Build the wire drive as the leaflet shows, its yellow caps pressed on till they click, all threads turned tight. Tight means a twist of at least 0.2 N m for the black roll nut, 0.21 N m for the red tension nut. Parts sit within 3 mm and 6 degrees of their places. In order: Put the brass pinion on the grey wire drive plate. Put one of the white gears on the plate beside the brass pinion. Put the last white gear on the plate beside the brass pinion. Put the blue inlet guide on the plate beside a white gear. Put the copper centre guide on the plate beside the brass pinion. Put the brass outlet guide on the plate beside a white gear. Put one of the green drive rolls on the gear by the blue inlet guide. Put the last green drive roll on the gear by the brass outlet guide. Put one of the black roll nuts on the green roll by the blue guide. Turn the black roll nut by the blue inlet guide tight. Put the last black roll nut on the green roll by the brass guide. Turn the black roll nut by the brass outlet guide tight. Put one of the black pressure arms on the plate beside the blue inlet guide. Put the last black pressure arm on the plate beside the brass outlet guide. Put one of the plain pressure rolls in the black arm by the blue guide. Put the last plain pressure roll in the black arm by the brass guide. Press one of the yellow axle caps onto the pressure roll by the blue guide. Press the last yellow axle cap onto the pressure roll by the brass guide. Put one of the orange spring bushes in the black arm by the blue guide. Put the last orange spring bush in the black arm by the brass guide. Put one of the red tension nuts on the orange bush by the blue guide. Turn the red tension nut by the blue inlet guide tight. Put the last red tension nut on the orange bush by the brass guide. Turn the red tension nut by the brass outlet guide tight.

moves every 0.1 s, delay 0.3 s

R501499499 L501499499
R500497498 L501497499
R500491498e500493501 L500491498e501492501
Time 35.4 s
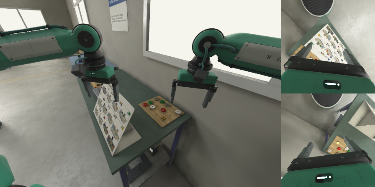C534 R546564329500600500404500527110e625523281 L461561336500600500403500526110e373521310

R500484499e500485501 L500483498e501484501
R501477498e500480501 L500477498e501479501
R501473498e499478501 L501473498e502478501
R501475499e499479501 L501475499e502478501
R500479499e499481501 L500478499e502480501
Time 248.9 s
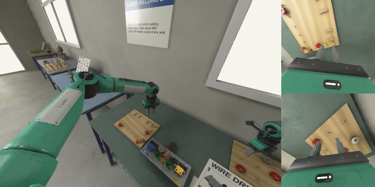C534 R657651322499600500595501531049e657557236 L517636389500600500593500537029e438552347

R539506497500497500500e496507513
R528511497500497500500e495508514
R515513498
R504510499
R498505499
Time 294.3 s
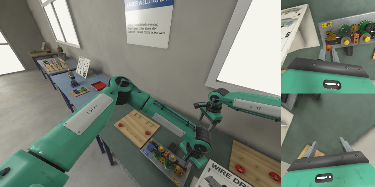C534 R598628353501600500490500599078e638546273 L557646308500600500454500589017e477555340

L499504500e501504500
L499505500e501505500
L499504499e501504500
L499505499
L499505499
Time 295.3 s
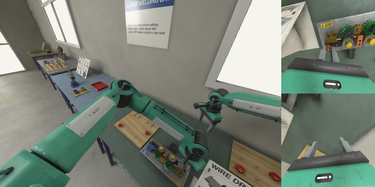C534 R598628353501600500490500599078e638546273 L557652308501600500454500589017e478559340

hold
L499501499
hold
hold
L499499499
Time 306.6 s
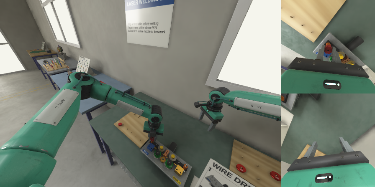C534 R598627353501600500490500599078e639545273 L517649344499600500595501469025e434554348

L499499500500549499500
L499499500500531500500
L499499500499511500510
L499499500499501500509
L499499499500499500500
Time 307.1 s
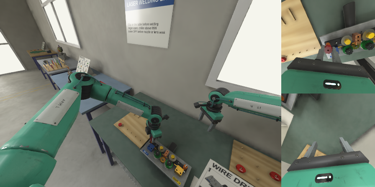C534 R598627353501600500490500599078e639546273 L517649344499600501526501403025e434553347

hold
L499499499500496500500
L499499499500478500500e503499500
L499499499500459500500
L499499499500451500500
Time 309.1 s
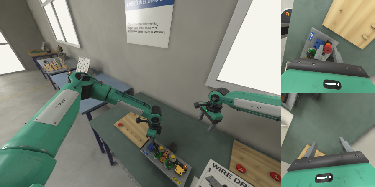C534 R598627353501600500490500599078e639545273 L517649344500600499529501596034e433553347

L499499499500449501500
L500499499500449500500
L499500499500449500500e501500500
L498500500500449500500
L499499499500449500500
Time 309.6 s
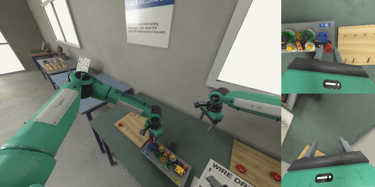C534 R598627353501600500490500599078e639545273 L517648344500600500436500577034e434552347

L499499499500449500500
L499499499500449500500e504498500
L499499499500449500500
L500499499500449500500
L499500499500452501500
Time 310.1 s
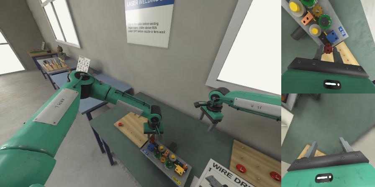C534 R598626353501600500490500599078e639545273 L517648344500600500400500490034e433552347

L499499500500470500500
hold
L499499499500499500500
L499499499500500500482
L499499499
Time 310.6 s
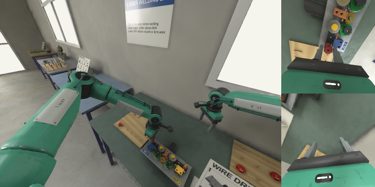C534 R598627353501600500490500599078e639545273 L517648344500600500441500419034e434552347

hold
hold
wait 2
L499499499501522500500e504497500
L499499499501544500500
L499499499500551499500
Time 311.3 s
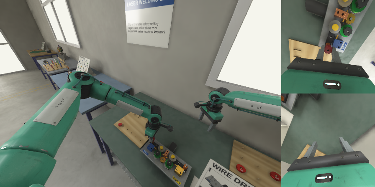C534 R598627353501600500490500599078e639545273 L517648344500600500442500418025e434552347

L499499499500551499500e500501500
L499499499501551499500
L499499499501551499500
L499499499500551499500e500502500
L499499499500551499500
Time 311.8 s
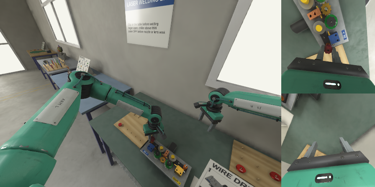C534 R598627353501600500490500599078e639546273 L517649344500600500401500487025e434552347

L499499499500551498500e499502500
L499499499500551498500
L499499499500551499500
L499499499500551499500e500502500
L499499499499551499500
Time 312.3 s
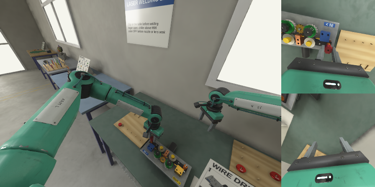C534 R598627353501600500490500599078e639545273 L517648344500600500434500575025e434552347

L499499499499552499500e500502500
L499499499499552499500
L499499499499551499500e498504501
L499499499499551499500
L499499500499551499500e501501500
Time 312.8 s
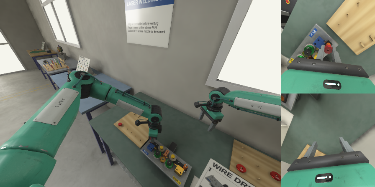C534 R598626353501600500490500599078e639545273 L517648344500600500526500597025e434552347

L499499500499551499500
L499499500500551499500
L499499500500551499500e501500500
L499499500500551499500
L499499500500551499500
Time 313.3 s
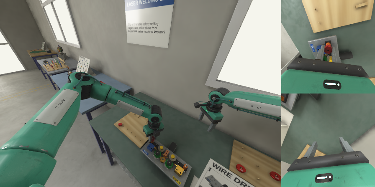C534 R598627353501600500490500599078e639545273 L517648344499600499595501533025e434553348

L499499500500551499500e501500500
L499499500500551499500
L499499500500551499500
L499499500500552499500e500501500
L499499500500548499500
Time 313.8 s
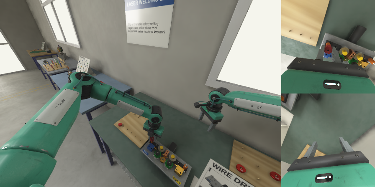C534 R598627353501600500490500599078e639545273 L517648344498600500580501440025e434553347

L499499500499529499500
L499498500499510499510
L499498500499502499509
L499499499500496499500
L500500498500477500500
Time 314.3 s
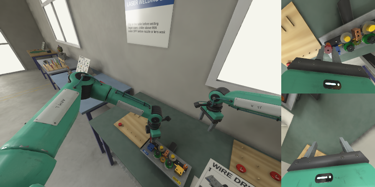C534 R598626353501600500490500599078e639545273 L517648344499600501517501401029e434553347

L500499498500459500500e503499500
L499499499500451500500
L499499499500449500500
L499500499499448500500e500503501
L499499499500449500500
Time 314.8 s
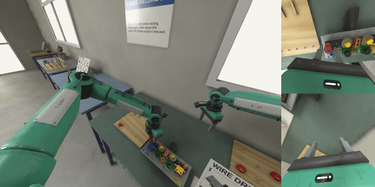C534 R598626353501600500490500599078e639545273 L517648344499600500556501417034e434553347

L499499499500449501500e502501500
L499500498500449501500
L500499499500449500500e500500500
L499499499500449500500
L499499499500449500500e502500500
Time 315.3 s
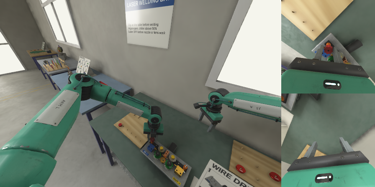C534 R598627353501600500490500599078e639545273 L517649344499600499600501500034e434554347

L499499499500449500500
L499499499500449501500e503499500
L499499499499449501500
L500499499500449500500
L499500500500448500500e501500500
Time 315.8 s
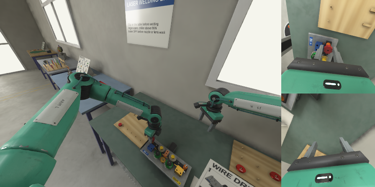C534 R598627353501600500490500599078e639546273 L517649344500600500556500583034e433553347

L499499499500448500500
L499499499500449500500
L499499499500449500500e502500500
L499499499499449501500
L499499499499449500500
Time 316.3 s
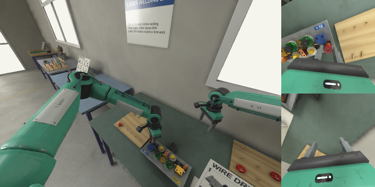C534 R598627353501600500490500599078e639545273 L518648344501600500461500592034e433552347

L499500499500449500500e502500500
L499499499500449500500
L500499499500449500500
L499499499500449501500e502503501
L499499499500449501500e504499500
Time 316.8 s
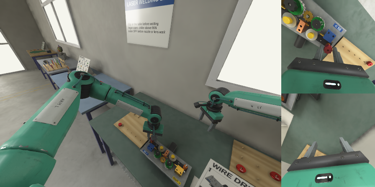C534 R598627353501600500490500599078e639545273 L517648344500600500402500519034e434552347

L499500500500449500500
L499500499500452500500
L499498499500470500500
hold
hold
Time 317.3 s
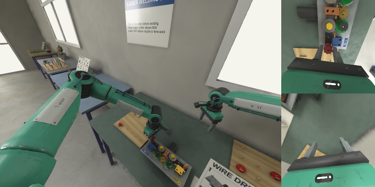C534 R598626353501600500490500599078e639545273 L517648344500600500429500430034e434551347

L499499500500500500482
hold
hold
hold
hold
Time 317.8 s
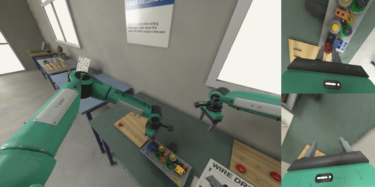C534 R598626353501600500490500599078e639545273 L517648344499600500442500418025e434552347

hold
L499499499500522499500e503497500
L499499499500544499500
L499499499500551499500
L499499499500551499500e499503500
L499499499500551499500
L499499499500551499500e499503500
L499499499500552499500
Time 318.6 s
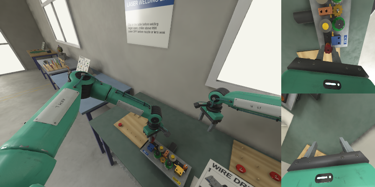C534 R598627353501600500490500599078e639546273 L517649344499600500409499458025e434552347

L499499499499552499500e500502500
L499499499499551499500
L499499499499551499500e499504501
L499499499499551499500
L499499499499551499500e501500500
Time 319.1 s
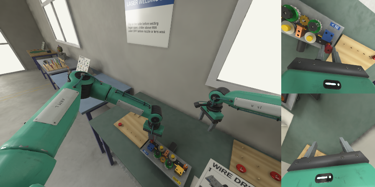C534 R598626353501600500490500599078e639545273 L517648344499600500415499553025e434552347

L499499499499551499500
L499499499499551499500
L498499499499551499500e500502500
L498499499499551499500
L498499499499551500500
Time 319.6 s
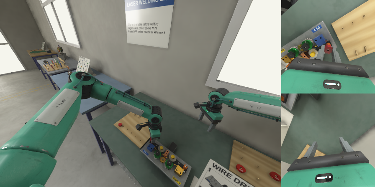C534 R598627353501600500490500599078e639546273 L517649344499600500496500600025e434553347

L498499500499551500500e502501500
L499499500499552500500
L499499500499552500500
L499499500499551500500e502500500
L499499500499551500500
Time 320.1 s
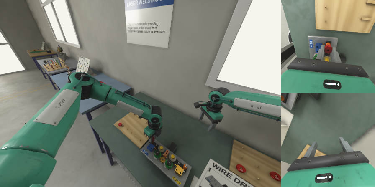C534 R598627353501600500490500599078e639545273 L517648344499600500581501559025e434553347

L499499500500551500500
L499499500500551500500e501502501
L499499500500551500500
L499498500500551500500e502499500
L499498500500551500500
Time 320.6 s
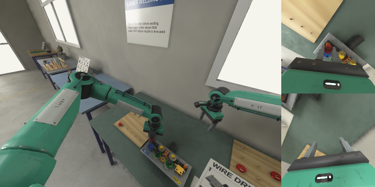C534 R598626353501600500490500599078e639545273 L517648344499600500594501465025e434553347

L499498500499548499500e499502500
L499498500499530500500
L499498500500510500510
L499498500500501500509
hold
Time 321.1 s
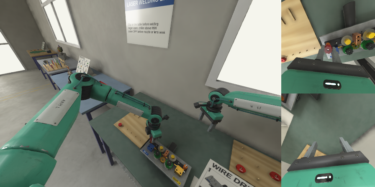C534 R598627353501600500490500599078e639546273 L517649344499600501525501403025e434554347

hold
L499500498500496500500
L499500498500478500500
L499499499500459500500e501501500
L499499499500451500500
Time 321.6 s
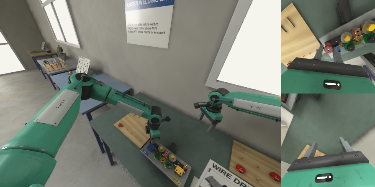C534 R598628353501600500490500599078e639546273 L517649344499600501517501401034e434554347

L500499499500449500500e503500500
L499499499500449500500
L499499499501449501500
L499499499501449501500e503500500
L499499499500449500500
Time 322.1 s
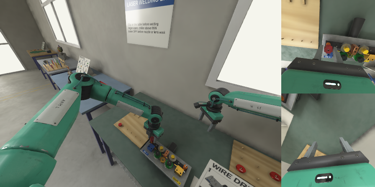C534 R598627353501600500490500599078e639546273 L517649344499600500577501437034e434553347

L499499499500449500500
L499499499500449500500e501500500
L499499499500449500500
L499499499500448501500
L499500499500448501500e502502501
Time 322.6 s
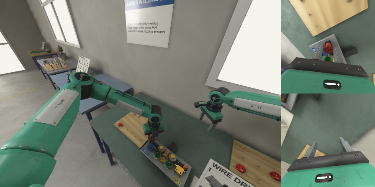C534 R598626353501600500490500599078e639545273 L517648344499600500596501529034e433553347

L500500499500449500500
L500500499501449500500e502500500
L499500499500449500500
L499498499500449500500e500500500
L499498499500449501500
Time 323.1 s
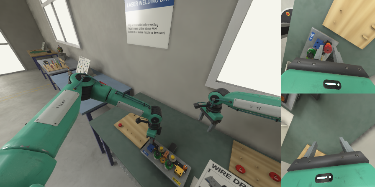C534 R598628353501600500490500599078e639546273 L517650344499600499529501596034e434555347

L499499499500449501500e503499500
L499500499500449500500
L499499500500449500500
L499499500500449500500e502499500
L499499499501449500500
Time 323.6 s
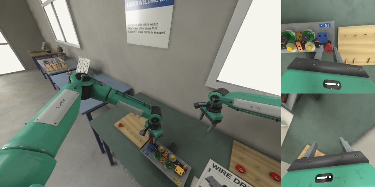C534 R598627353501600500490500599078e639546273 L517649344499600499436500577034e434553347

L499499499501449500500
L499499499500449500500e502501500
L499499499500449500500
L499499499500449500500
L499500499500452500500e502501500
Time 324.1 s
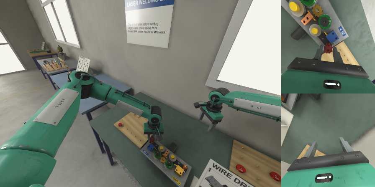C534 R598627353501600500490500599078e639545273 L517649344500600501400500490034e434552347

L499499499500470500500
L500499499500490500500
L499499499
L499499499500500500482
hold
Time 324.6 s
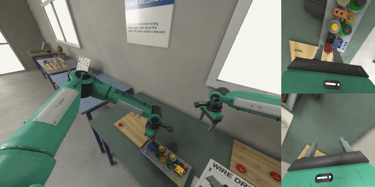C534 R598626353501600500490500599078e639545273 L517648344500600500441500419034e434551347

hold
hold
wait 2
L499499500500522500500
L499499499500544500500e500504501
L499499499500551499500
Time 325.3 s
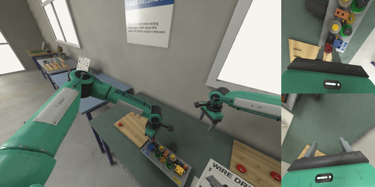C534 R598626353501600500490500599078e639545273 L517648344500600500442500418025e434551347

L499499499500551499500e501501500
L499499499500551499500
L499499499500551499500e500502500
L499499499500551499500
L499499499500552499500e500501500
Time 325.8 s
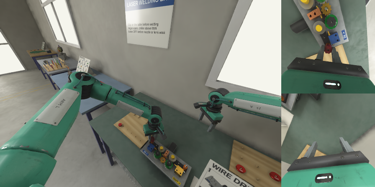C534 R598627353501600500490500599078e639545273 L517649344499600500401499486025e434552347

L499499499500552499500
L499499499499551499500
L499499499499551499500e500501500
L499499499499551499500
L499499499500551499500
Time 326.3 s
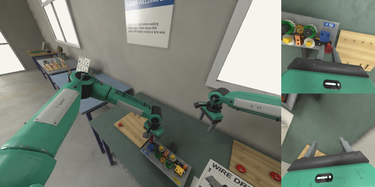C534 R598627353501600500490500599078e639545273 L517649344499600501434499575025e434552347

L499499499500551499500e501502500
L499499499499551500500
L499499500499551500500
L499499500499552500500e501501500
L498499500499552500500
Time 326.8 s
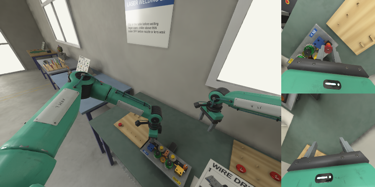C534 R598627353501600500490500599078e639545273 L517648344499600500525500597025e434552347

L499499500499551500500
L499499500500551500500e501502501
L499499500500551500500
L499499500500551500500e502499500
L499498500499551500500
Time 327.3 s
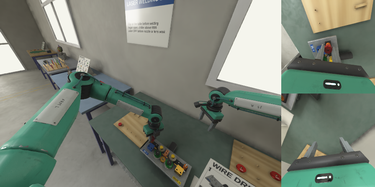C534 R598626353501600500490500599078e639545273 L517648344499600500595501532025e434553347

L499498500499551500500e500501500
L499498500500551500500
L499498500500551499500e500501500
L499498500500551499500
L499498500500548499500e500501500
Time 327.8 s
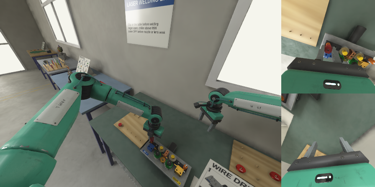C534 R598627353501600500490500599078e639546273 L517649344499600500579501439025e434553347

L499498500500530499500
L499498500500510499510
L499498500500501500509
hold
hold
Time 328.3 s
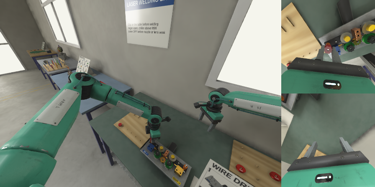C534 R598627353501600500490500599078e639546273 L517649344499600501516501401025e434553347

L499500498500496499500
L499500498500478499500
L499499499500459500500e502500500
L499499499500451500500
L500499499500449500500
